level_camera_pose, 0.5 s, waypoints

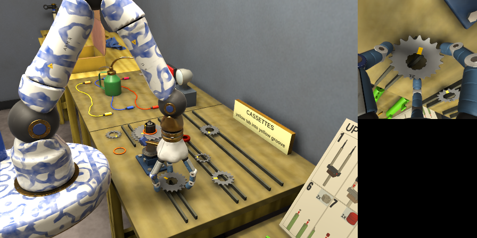R -10 570 697, 0 100 0, 78 0 62, 86, tips 0 -53 146, 43 25 147, -44 25 146. Base. Camera 603, 1 46 89, 100 -2 0
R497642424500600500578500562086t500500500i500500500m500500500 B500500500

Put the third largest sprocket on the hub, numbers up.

R493607432499600500555500584071t500506499i492496499m507496499
